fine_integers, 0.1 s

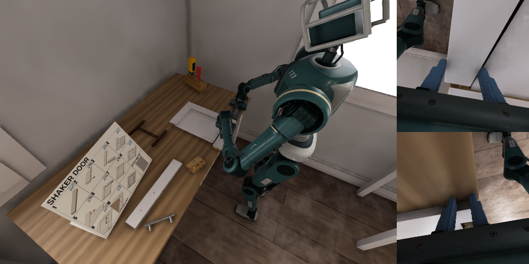R 350 -105 818, 1 42 -91, -100 1 0, 24. L 342 55 833, 0 -34 -94, 100 -2 0, 56. Base. Camera 137 825 1719, 30 -58 -75, -88 -48 2
35007,-10472,81786,-19692,19906,4302,2354,34175,5530,83306,20459,20143,-3613,5637,0,0,0

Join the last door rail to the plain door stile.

35018,-10450,81771,-19693,19905,4301,2354,34173,5529,82806,20464,20144,-3585,4877,0,1,1
